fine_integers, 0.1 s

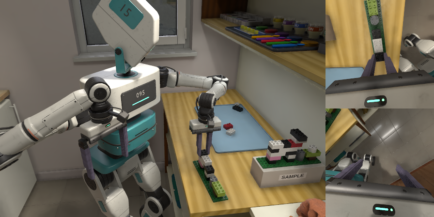R 278 -290 262, 0 0 -100, 0 -100 0, 128. L 377 151 91, 0 -1 -100, -61 -79 1, 30. Base. Camera 822 -655 775, -58 68 -45, 77 64 -2
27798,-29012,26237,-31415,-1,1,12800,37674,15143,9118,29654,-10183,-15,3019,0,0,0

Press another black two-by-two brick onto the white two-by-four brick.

27801,-29012,26240,-31415,1,1,12800,37800,15156,8935,29658,-10181,3,2019,1,1,-3
